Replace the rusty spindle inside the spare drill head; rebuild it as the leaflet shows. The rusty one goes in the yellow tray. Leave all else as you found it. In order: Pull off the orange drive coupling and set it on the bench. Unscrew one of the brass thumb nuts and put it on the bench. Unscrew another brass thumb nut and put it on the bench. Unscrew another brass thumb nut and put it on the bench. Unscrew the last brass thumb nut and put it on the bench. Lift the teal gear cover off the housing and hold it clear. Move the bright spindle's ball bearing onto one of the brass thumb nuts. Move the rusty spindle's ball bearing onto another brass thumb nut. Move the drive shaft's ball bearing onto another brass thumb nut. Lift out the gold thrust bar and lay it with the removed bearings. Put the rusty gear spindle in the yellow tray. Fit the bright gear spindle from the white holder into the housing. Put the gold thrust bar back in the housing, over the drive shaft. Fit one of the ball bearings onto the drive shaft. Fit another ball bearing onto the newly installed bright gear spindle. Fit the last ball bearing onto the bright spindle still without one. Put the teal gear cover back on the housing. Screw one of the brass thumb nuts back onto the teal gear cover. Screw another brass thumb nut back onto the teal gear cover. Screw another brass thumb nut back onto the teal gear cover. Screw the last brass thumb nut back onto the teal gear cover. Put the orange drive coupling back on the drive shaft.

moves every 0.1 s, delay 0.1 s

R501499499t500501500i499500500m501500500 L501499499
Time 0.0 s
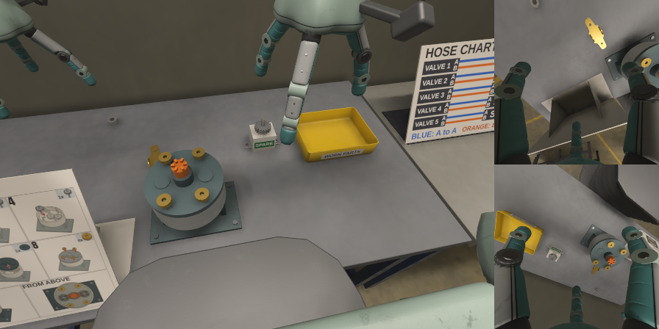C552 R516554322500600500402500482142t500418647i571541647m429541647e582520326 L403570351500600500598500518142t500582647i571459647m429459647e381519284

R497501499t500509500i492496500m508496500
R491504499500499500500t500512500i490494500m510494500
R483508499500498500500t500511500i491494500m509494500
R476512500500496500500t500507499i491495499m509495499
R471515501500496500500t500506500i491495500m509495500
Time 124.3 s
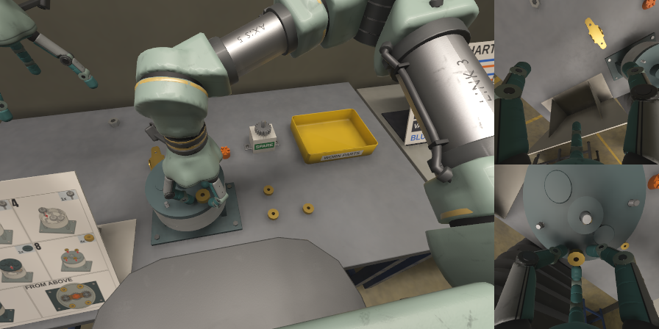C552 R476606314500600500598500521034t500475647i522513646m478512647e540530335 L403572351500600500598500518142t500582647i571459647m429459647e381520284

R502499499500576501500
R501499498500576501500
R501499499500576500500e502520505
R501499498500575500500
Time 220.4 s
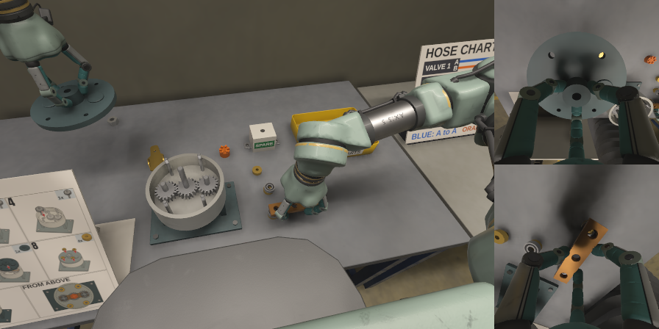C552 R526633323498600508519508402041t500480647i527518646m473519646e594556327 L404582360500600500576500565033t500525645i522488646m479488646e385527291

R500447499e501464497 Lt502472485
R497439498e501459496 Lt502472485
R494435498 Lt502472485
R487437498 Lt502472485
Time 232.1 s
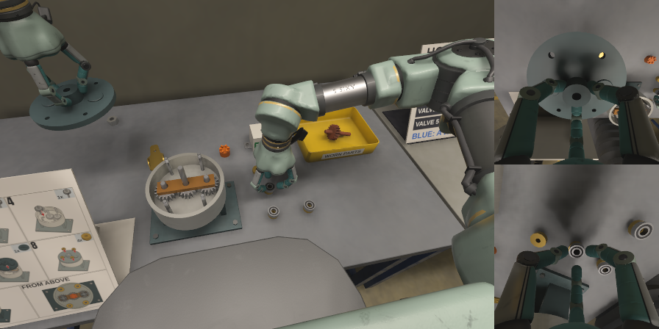C552 R513636339500600500518500402031t500477646i520512646m479512645e580557334 L404582360500600500576500565033t500525645i522488646m480488646e385527291

R501512498i502501501 Lt502472485
R501510499 Lt502472485
R501506499 Lt502472485
Lt502472485
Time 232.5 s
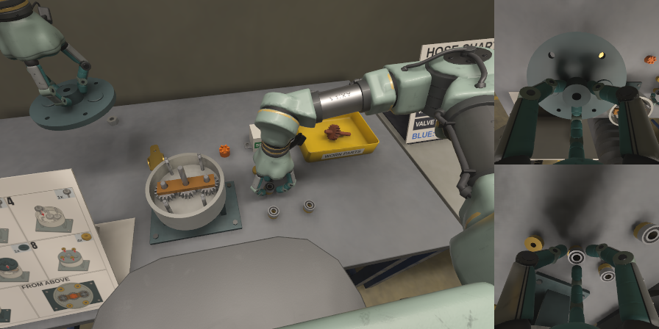C552 R513639339500600500518500402035t500474647i522513646m478513646e580560334 L404582360500600500576500565033t500525645i522488646m480488646e385527291

Lt502472485
Lt502472485
Lt502472485
Lt502472485
Rt500507500i494497500m505497500 Lt502472485
Rt500505500i497498500m503498500 Lt502472485
Rt500505498i494497498m505497498 Lt502472485
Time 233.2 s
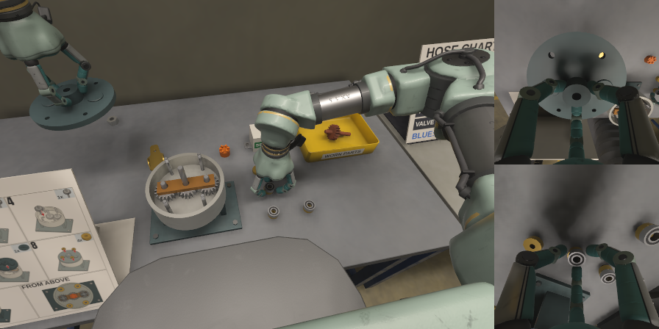C552 R513640339500600500518500402030t500478647i520511647m480512646e580560334 L404582360500600500576500565033t500525645i522488646m480488646e385527291

Rt500505500i496498500m504498500 Lt502472485
Rt500501500i499499500 Lt502472485
Rt500502499i497498499m502498499 Lt502472485
Rt500505497i492495496m507495496 Lt502472485
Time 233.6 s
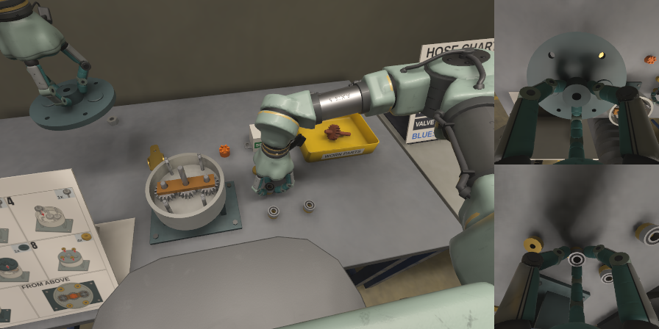C552 R513640339500600500518500402025t500480647i518510647m482511647e580560334 L404582360500600500576500565033t500525645i522488646m480488646e385527291

Rt500509496i488493494m511493494 Lt502472485
R500498499t500509496m510494495 Lt502472485
R500493499i490494495 Lt502472485
R500486498 Lt502472485
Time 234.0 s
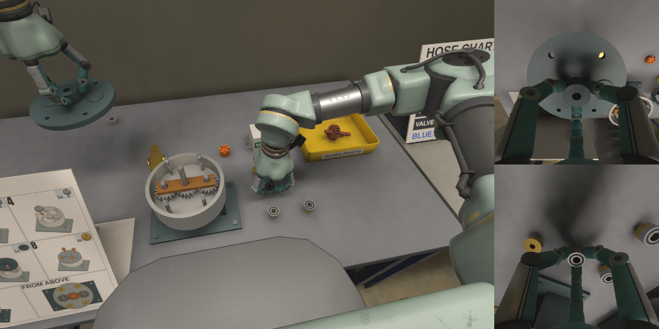C552 R513639339500600500518500402023t500481646i517510646m483510646e580560334 L404582360500600500576500565033t500525645i522488646m480488646e385527291

R501476498 Lt502472485
R500464498 Lt502472485
R499450498 Lt502472485
R496438498e497459499 Lt502472485m529516480
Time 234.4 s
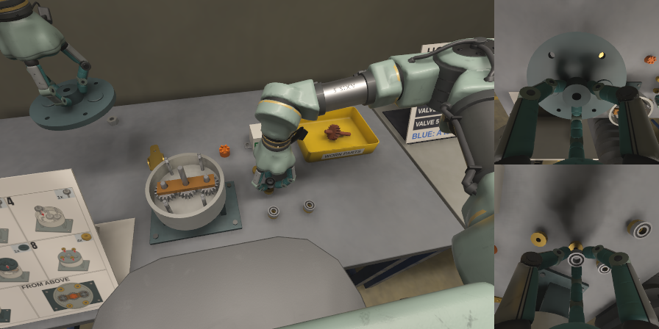C552 R512630339500600500518500402023t500481646i517510646m483510646e581554334 L404582360500600500576500565033t500525645i522488646m480488646e385527291

R491430496 Lt502472485
R484427493 Lt502472485
R475429490 Lt502472485i465523472
R465435487 Lt502472485
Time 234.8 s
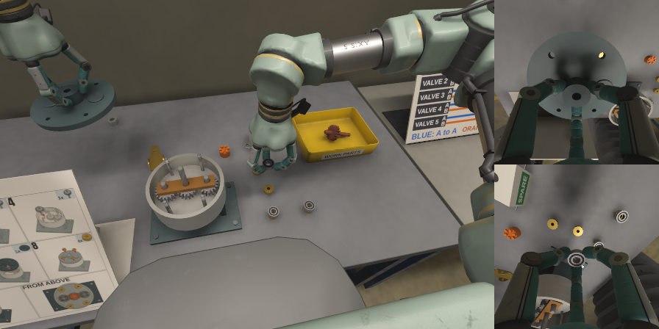C552 R508608338500600501518501402023t500481646i517510646m483510646e578540333 L404582360500600500576500565033t500525645i522488646m480488646e385527291

R453446484 Lt502472485
R443459481 Lt502472485
R435474478 Lt502472485
R431486477 Lt502472485
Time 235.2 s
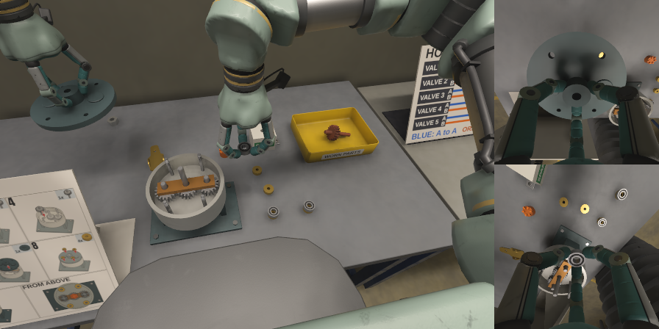C552 R491594333500600500518500402023t500481646i517510646m483510646e561530335 L404582360500600500576500565033t500525645i522488646m480488646e385527291

R431494477 Lt502472485
R437499478 Lt502472485
R449505482 Lt502472485
R464509487 Lt502472485
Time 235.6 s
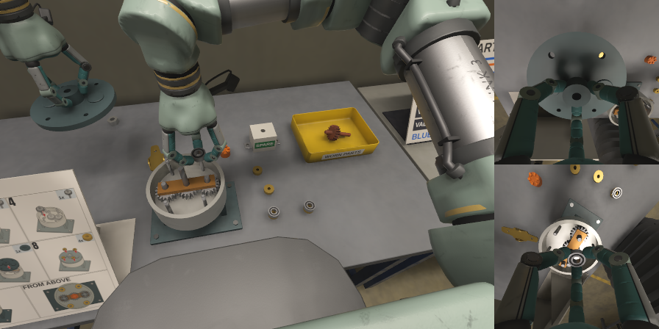C552 R470593326501600500518500402023t500481646i517510646m483510646e540530334 L405582360500600500576500565033t500525645i522488646m480488646e385527291

R480510492 Lt502472485
R492508496 Lt502472485
Lt502472485
Lt502472485
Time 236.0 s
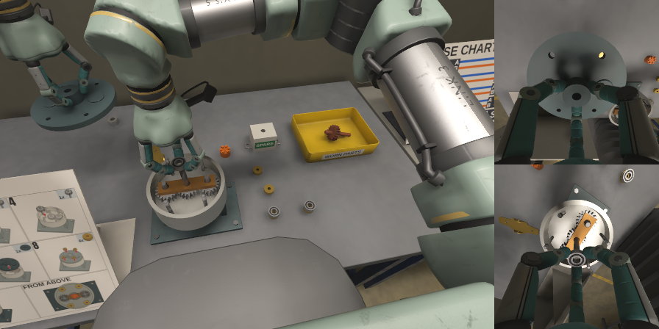C552 R465596325500600500518500402023t500481646i517510646m483510646e534532334 L405582360500600500576500565033t500525645i522488646m480488646e385527291

Lt502472485
R501499498 Lt502472485
Lt502472485
Lt502472485
R502500499 Lt502472485
R502501499 Lt502472485
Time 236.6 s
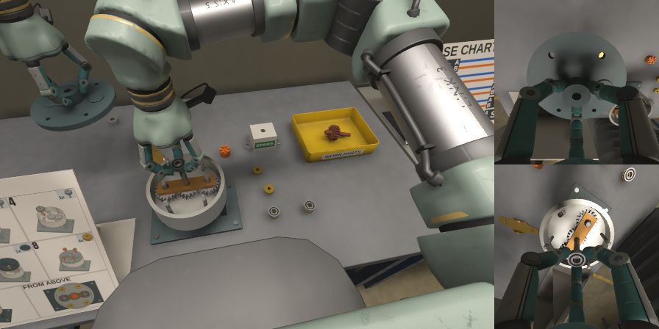C552 R465596325500600500518500402023t500481646i517510646m483510646e534532334 L405582360500600500576500565033t500525645i522488646m480488646e385527291

R502503499 Lt502472485
R502504499 Lt502472485
R502506498 Lt502472485
R502506498 Lt502472485
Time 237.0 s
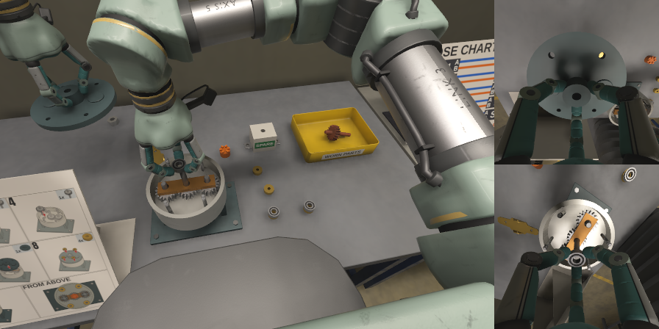C552 R465598325500600500518500402023t500481646i517510646m483510646e534533335 L405582360500600500576500565033t500525645i522488646m480488646e385527291

R501506498 Lt502472485
R501506499 Lt502472485
R501506499 Lt502472485
R501506499 Lt502472485
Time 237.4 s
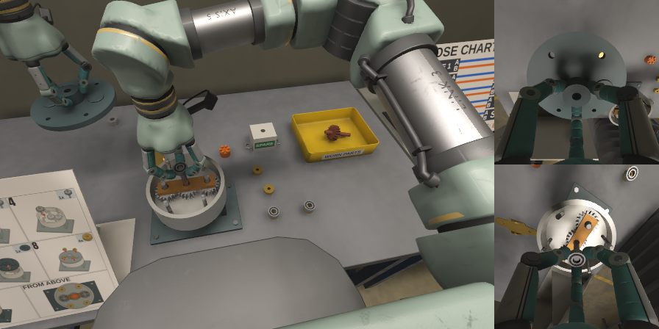C552 R465600325500600500518500402023t500481646i517509646m483510646e534535335 L405582360500600500576500565033t500525645i522488646m480488646e385527291

R501506498 Lt502472485
R501506498 Lt502472485
R501506498 Lt502472485
R501506499 Lt502472485
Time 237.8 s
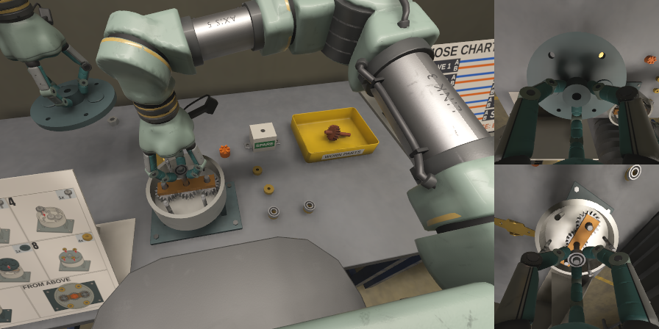C552 R465602325500600500518500402023t500481646i517509646m483510646e534536335 L405582360500600500576500565033t500525645i522488646m480488646e385527291

R501506499 Lt502472485
R501506499 Lt502472485
R501506499 Lt502472485
R501506498 Lt502472485
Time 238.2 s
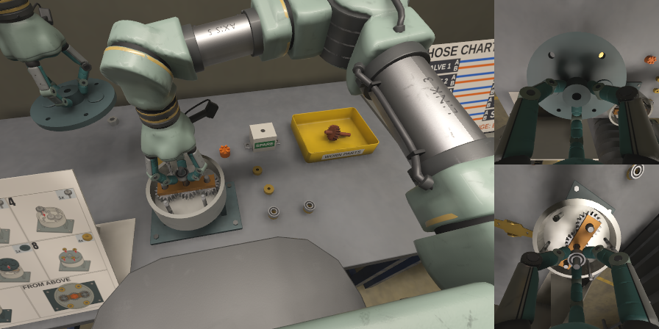C552 R465605325500600500518500402023t500481646i517509646m483510646e534538336 L405582360500600500576500565033t500525645i522488646m480488646e385527291

R501506498 Lt502472485
R501506498 Lt502472485
R501506499 Lt502472485
R501506499 Lt502472485
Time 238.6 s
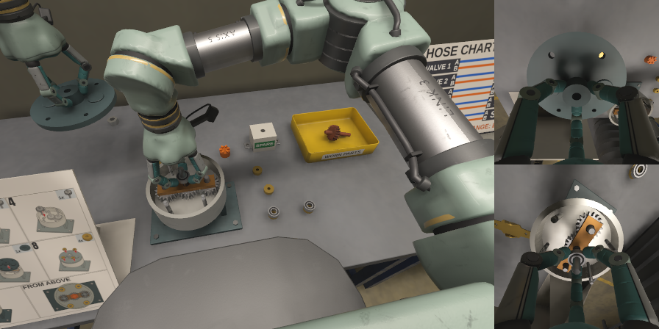C552 R465607325500600500518500402023t500481646i517509646m483510646e534539336 L405582360500600500576500565033t500525645i522488646m480488646e385527291

R501506499 Lt502472485
R501506498 Lt502472485
R501506498 Lt502472485
R501506498 Lt502472485
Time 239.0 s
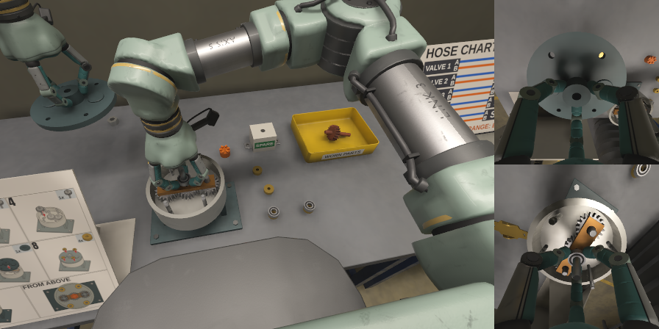C552 R465610325500600500518500402023t500481646i517509646m483510646e533541336 L405582360500600500576500565033t500525645i522488646m480488646e385527291

R501505499 Lt502472485
Lt502472485
Lt502472485
R501498499 Lt502472485
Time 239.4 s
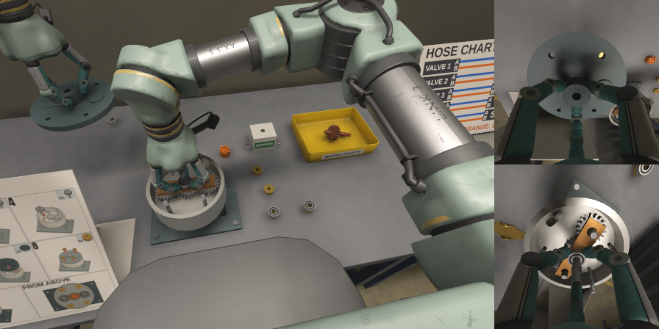C552 R465611325500600500518500402023t500481646i517509646m483510646e533542336 L404582360500600500576500565033t500525645i522488646m480488646e385527291

Lt502472485
Lt502472485
Lt502472485
Lt502472485
Lt502472485
Rt500504498i494497497m506496497 Lt502472485
Rt500501500i499500500m501500500 Lt502472485
Rt500499500i501501500m499501500 Lt502472485
Rt500498500i502501500m498501500 Lt502472485
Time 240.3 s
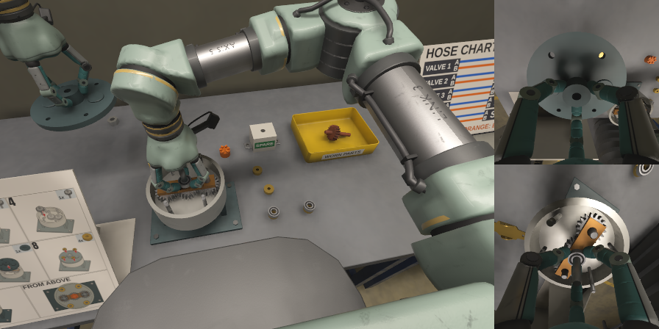C552 R465611325500600500518500402025t500480646i518510646m482511646e533542336 L405582360500600500576500565033t500525645i522488646m480488646e385527291

Rt500497500i502501500m498501500 Lt502472485
R502499498m498501500 Lt502472485
Rm499500500 Lt502472485
Lt502472485
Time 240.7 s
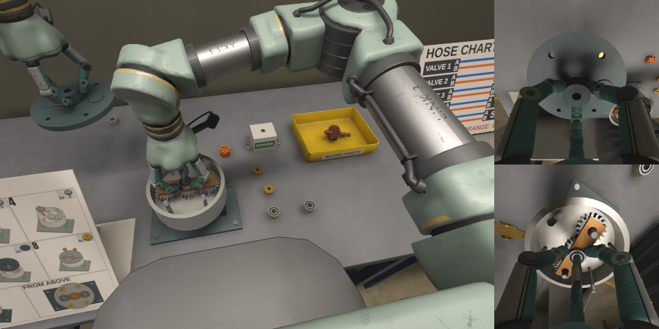C552 R465611325500600500518500402030t500477646i520511646m480512646e534542336 L405582360500600500576500565033t500525645i522488646m480488646e385527291

Lt502472485
R502497499 Lt502472485
R501491499 Lt502472485
R501479499i501501500 Lt502472485
R505465499t500499500m499500500 Lt502472485
R512449498i501501500m499501500 Lt502472485
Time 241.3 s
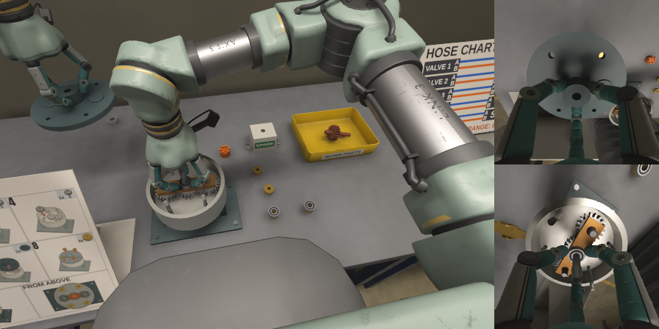C552 R465608325500600500518500402030t500477646i520511646m480512646e534538336 L405582360500600500576500565033t500525645i522488646m480488646e385527291

R528447497500502500500t500499500 Lt502472485
R550460495500506500500t500499500i501501500 Lt502472485
R569478494500511500500 Lt502472485
R580493493500516500500 Lt502472485m529515481
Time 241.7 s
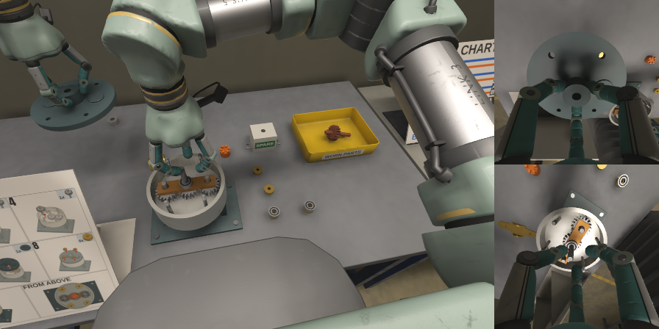C552 R475593324500600500515500401033t500475646i521512646m479512646e547530335 L405582360500600500576500565033t500525645i522488646m480488646e385527291

R582506493500519500500 Lt502472485
R579520493499521500500 Lt502472485
R570536493499522500500 Lt502472485
R558552494499523499500 Lt502472485
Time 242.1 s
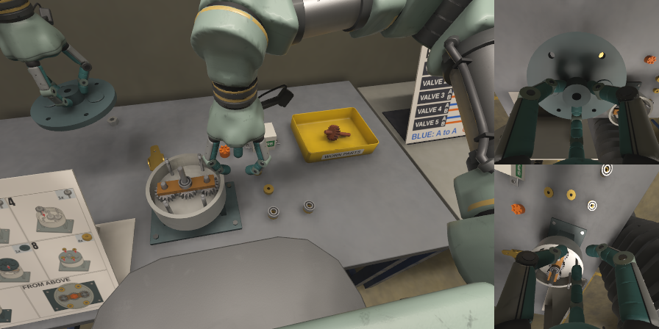C552 R499596322499600500494500400033t500475646i522513646m479512646e571534334 L404582360500600500576500565033t500525645i522488646m480488646e385527291

R543564495500521499500 Lt502472485
R529571496500519499500 Lt502472485
R517569497500514500500 Lt502472485
R509558497 Lt502472485
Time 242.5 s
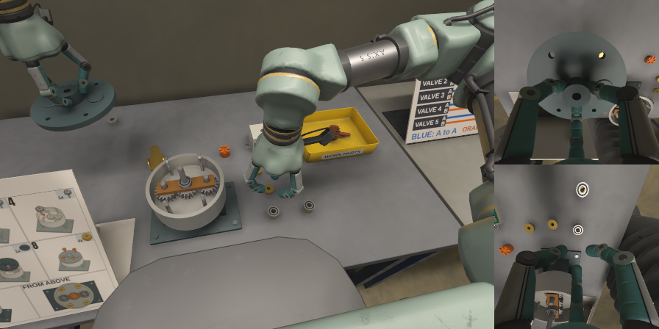C552 R513616321500600500471500404034t500475646i522513646m479512646e582550333 L404582360500600500576500565033t500525645i522488646m480488646e385527291

R504541498 Lt502472485
R502523498 Lt502472485
Lt502472485
Lt502472485
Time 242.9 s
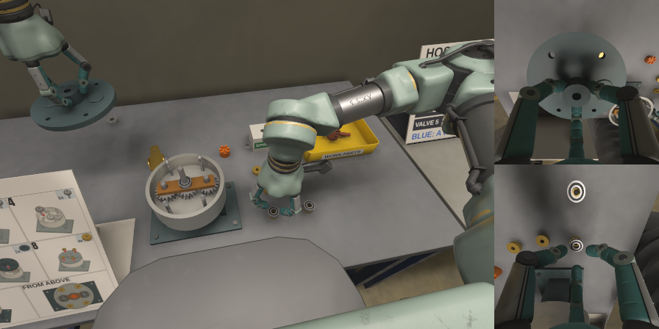C552 R514630321500600500467500406034t500475646i522513646m479512646e582558333 L404582360500600500576500565033t500525645i522488646m480488646e385527291

Lt502472485
Lt502472485
Lt502472485
Lt502472485
Lt502472485
R500498499 Lt502472485
Lt502472485
Lt502472485
Lt502472485
Lt502472485
R501499499 Lt502472485
R501500499 Lt502472485
R500505500 Lt502472485
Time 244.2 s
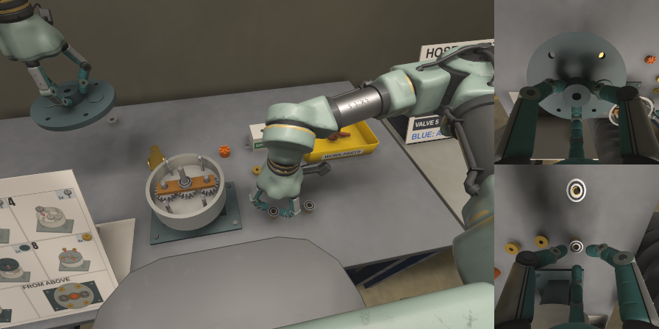C552 R514630321500600500467500406034t500475646i522513646m479512646e582558333 L404582360500600500576500565033t500525645i522488646m480488646e385527291

R500512500 Lt502472485
R500518500 Lt502472485i466523473
R501521499 Lt502472485
R501520499 Lt502472485
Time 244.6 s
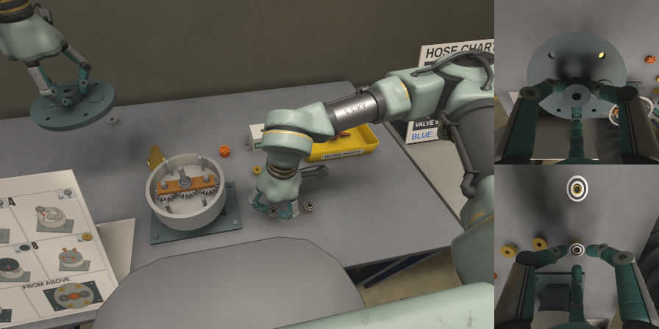C552 R514635322500600500467500406034t500475646i522513646m479512646e582562333 L404582360500600500576500565033t500525645i522488646m480488646e385527291

R501518498 Lt502472485i465523472
R501513498 Lt502472485
Lt502472485
Lt502472485i465523473
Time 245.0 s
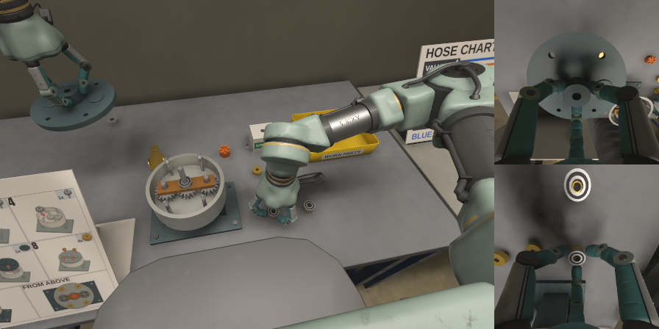C552 R514640321500600500467500406034t500475646i522513646m479512646e581565333 L404582360500600500576500565033t500525645i522488646m480488646e385527291

Lt502472485
Lt502472485
Lt502472485
Rt500507500i494496500m505497500 Lt502472485
Rt500502500i499499500m500499500 Lt502472485
Rt500504498i494497498m505497498 Lt502472485
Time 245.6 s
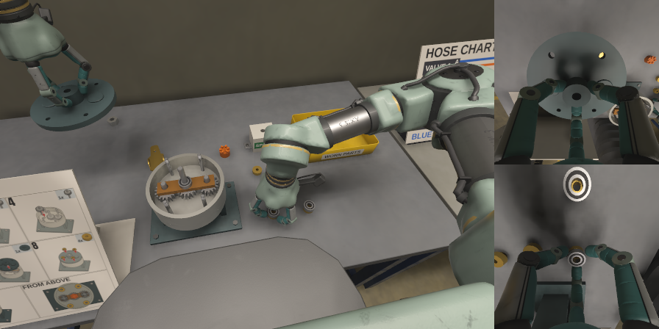C552 R514640321500600500467500406027t500479647i519511646m481511646e581565333 L404582360500600500576500565033t500525645i522488646m480488646e385527291

Rt500499500i496498500m503498500 Lt502472485
Lt502472485
Rt500502500i498499499m502499500 Lt502472485
Rt500506498i493496496m506497497 Lt502472485
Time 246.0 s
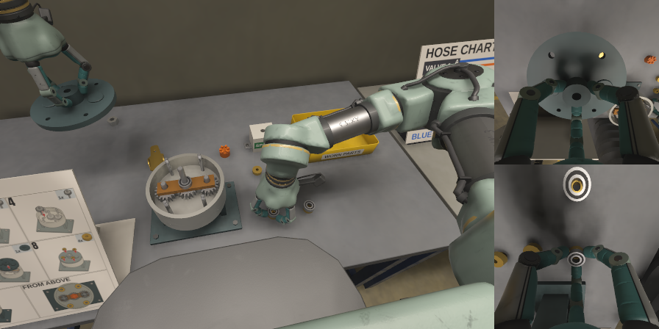C552 R514640321500600500467500406025t500478646i517510647m482510647e581565333 L404582360500600500576500565033t500525645i522488646m480488646e385527291

Rt500510496i490494494m510494494 Lt502472485
R500497499 Lt502472485
R500492499 Lt502472485m529516481
R500483499t500508497 Lt502472485
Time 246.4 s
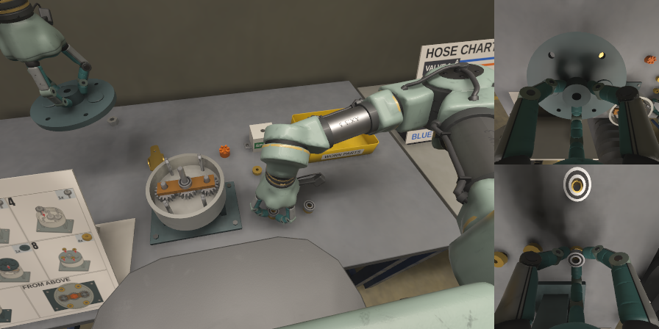C552 R514640321500600500467500406023t500480646i516509645m483509645e581565333 L404582360500600500576500565033t500525645i522488646m480488646e385527291

R501472499 Lt502472485
R500459499i491495496 Lt502472485
R498443499 Lt502472485i465524472
R493431499e493453501 Lt502472485
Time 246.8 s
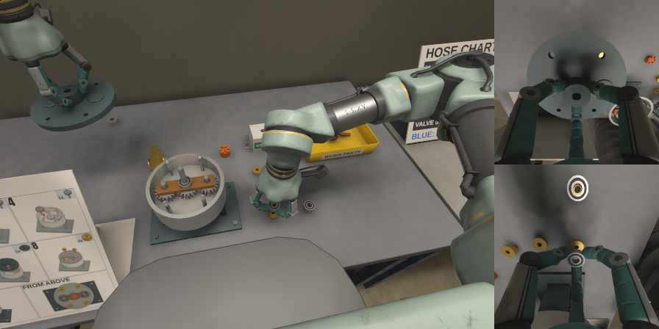C552 R514629322500600500467500406023t500480646i516509645m483509645e582558333 L404582360500600500576500565033t500525645i522488646m480488646e385527291

R487424499e488447501 Lt502472485
R477424498e478449503 Lt502472485i465523473
R466428498e465454504 Lt502472485
R453438499e452461506 Lt502472485
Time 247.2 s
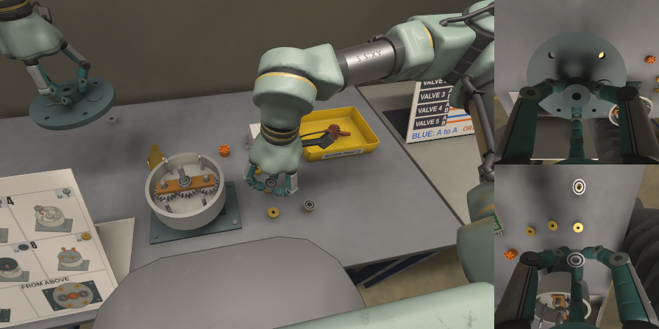C552 R507605322500600500467500406023t500480646i516509645m483510645e576541334 L404582360500600500576500565033t500525645i522488646m480488646e385527291

R440453499e438468506 Lt502472485i465523472
R430468500e428477505 Lt502472485
R424482499e422487503 Lt502472485
R421491499e421496500 Lt502472485
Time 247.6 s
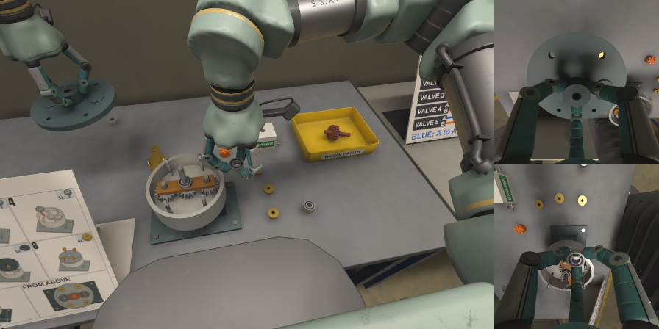C552 R487593322500600500467500406023t500480646i516509645m483510645e555532336 L404582360500600500576500565033t500525645i522488646m480488646e385527291

R420496500 Lt502472485
R424504500 Lt502472485
R433518500 Lt502472485
R449530500 Lt502472485
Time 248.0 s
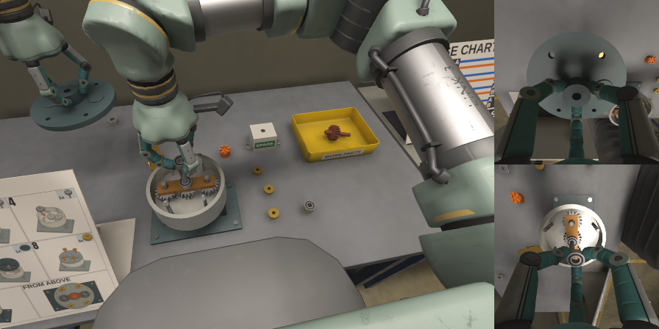C552 R462594323501600499467500406023t500480646i516509645m483510645e531533334 L405582360500600500576500565033t500525645i522488646m480488646e385527291

R470538499 Lt502472485
R487535500 Lt502472485
R498526499 Lt502472485
R501515499 Lt502472485
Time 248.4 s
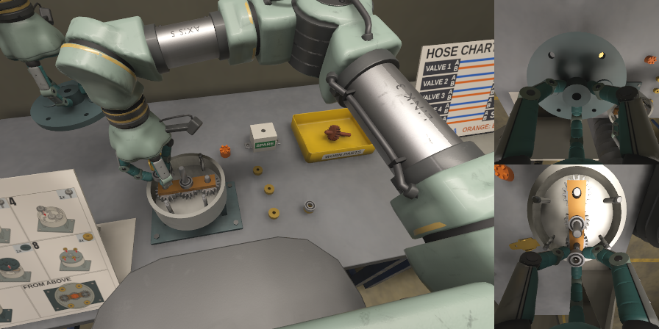C552 R454605323500600499467500406023t500480646i516509645m483510645e523541333 L405582360500600500576500565033t500525645i522488646m480488646e385527291

Lt502472485
Lt502472485
Lt502472485
Lt502472485
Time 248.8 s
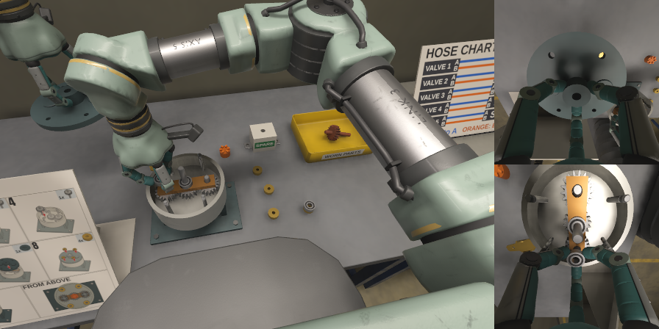C552 R454607323500600500467500406023t500480646i516509645m483510645e523542334 L405582360500600500576500565033t500525645i522488646m480488646e385527291

Lt502472485
Lt502472485
Lt502472485
Rt500509496i492496496m509495496 Lt502472485
R502499498 Lt502472485
Lt502472485
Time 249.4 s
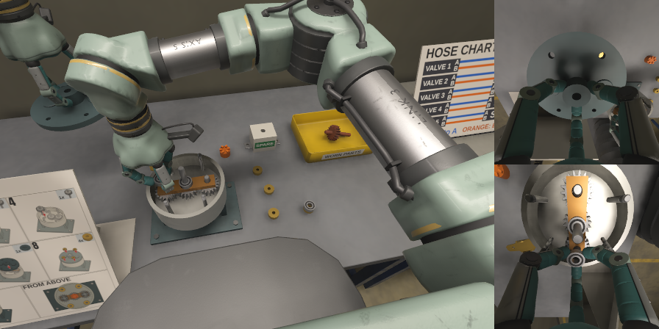C552 R454607323500600500467500406023t500480646i516510645m483510645e523542334 L405582360500600500576500565033t500525645i522488646m480488646e385527291

Lt502472485
R502498499 Lt502472485
R502498499 Lt502472485
Lt502472485
Lt502472485
R502499498 Lt502472485
Lt502472485
R502500498 Lt502472485
R502501498 Lt502472485
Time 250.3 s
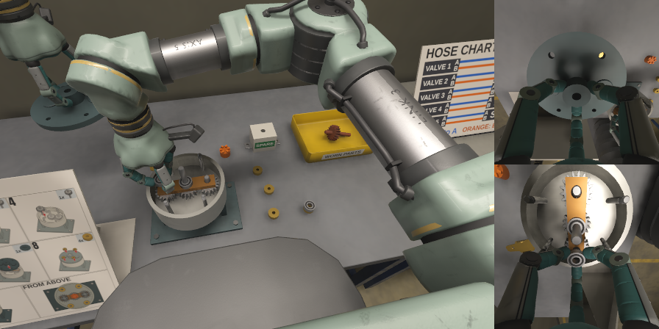C552 R454607323500600500467500406023t500480646i516510645m483510645e524542334 L405582360500600500576500565033t500525645i522488646m480488646e385527291

R502503499 Lt502472485
R502504499 Lt502472485
R502505499 Lt502472485
R501505499 Lt502472485
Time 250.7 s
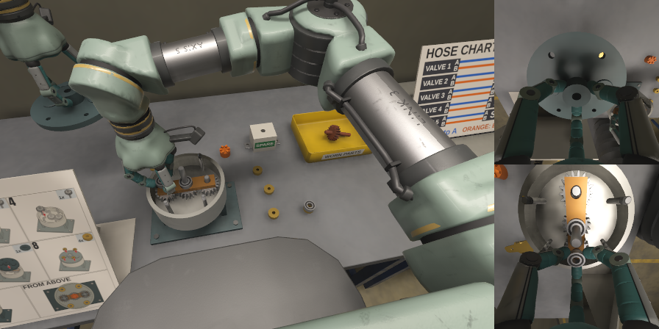C552 R454609323500600500467500406023t500480646i516510645m483510645e524543334 L405582360500600500576500565033t500525645i522488646m480488646e385527291

R501506499 Lt502472485
R501506498 Lt502472485
Lt502472485
Lt502472485
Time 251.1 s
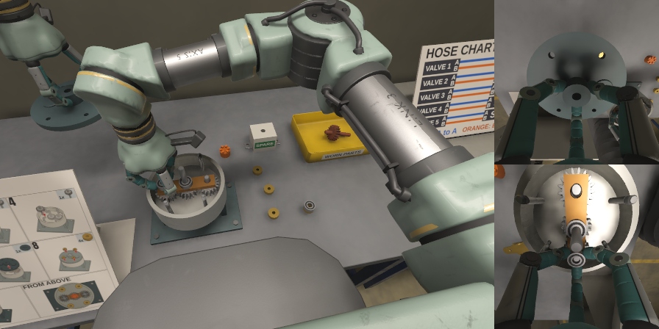C552 R454611322500600500467500406023t500480646i516510645m483510645e523545334 L405582360500600500576500565033t500525645i522488646m480488646e385527291

Lt502472485
Lt502472485
Lt502472485
Lt502472485
Rt500505498i496498499m505497498 Lt502472485
Rt500501500i499500500m501500500 Lt502472485
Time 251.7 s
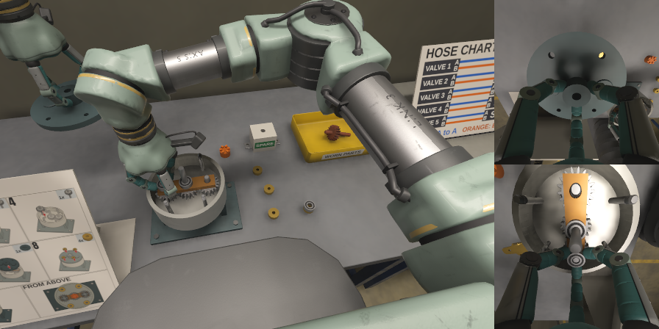C552 R454611322500600500467500406023t500480646i516510645m483510646e523545334 L405582360500600500576500565033t500525645i522488646m480488646e385527291

Rt500499500i501501500m499501500 Lt502472485
Rt500497500i502501500m498501500 Lt502472485
Lt502472485
Lt502472485
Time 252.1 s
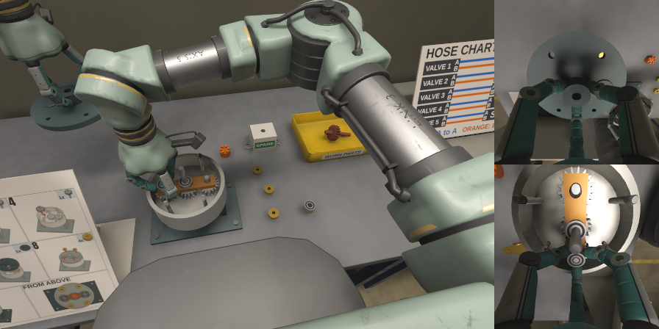C552 R454611322500600500467500406028t500478646i518511646m481511646e523545334 L405582360500600500576500565033t500525645i522488646m480488646e385527291

Lt502472485
R502497499 Lt502472485
R502491499t500501500 Lt502472485
R502481499t500501500i501500500 Lt502472485
R503466499t500499500i502501500m499501500 Lt502472485
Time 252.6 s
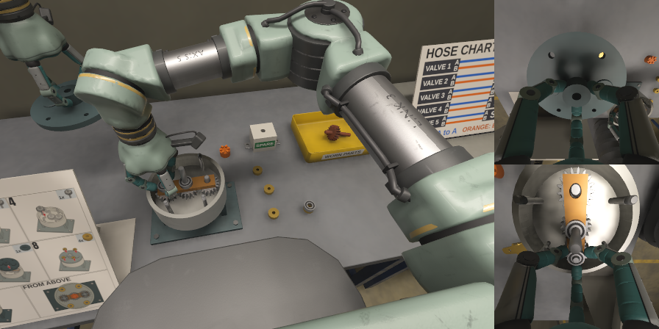C552 R454610322500600500467500406029t500477646i518512646m481512646e524543334 L405582360500600500576500565033t500525645i522488646m480488646e385527291

R508450499i503501500m498501500 Lt502472485
R522447499500498500500t500498501i502501501 Lt502472485
R544458500500494500500m499500501 Lt502472485
R564475501500488500500 Lt502472485
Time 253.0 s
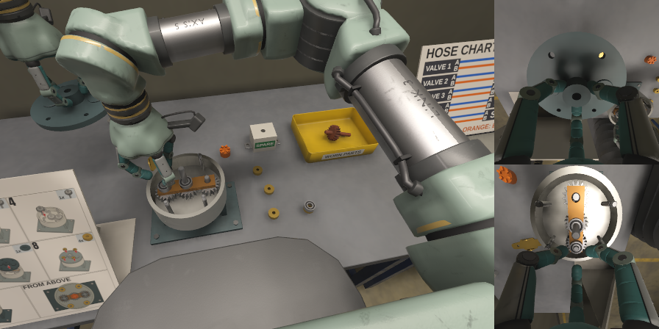C552 R458596323500600500468500405033t500476646i521513646m479512646e530533334 L405582360500600500576500565033t500525645i522488646m480488646e385527291

R576488502500482500500i501500500 Lt502472485
R580495502500477500500 Lt502472485
R581497501500475499500 Lt502472485
R581498500500474499500 Lt502472485
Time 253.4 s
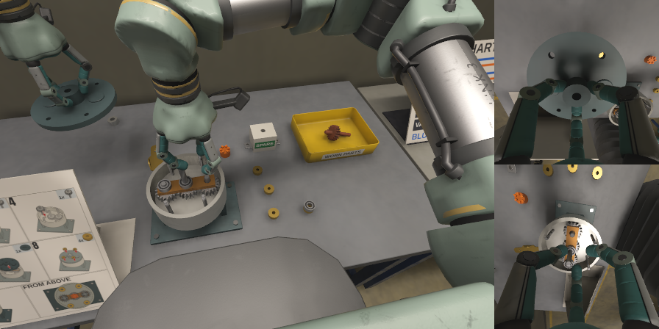C552 R480592324499600500487500401034t500475647i522513647m479512647e553530335 L405582360500600500576500565033t500525645i522488646m480488646e385527291

R581499500500474499500 Lt502472485
R581501501500474499500 Lt502472485
R581504501500474499500 Lt502472485m529516480
R579512501499474499500 Lt502472485
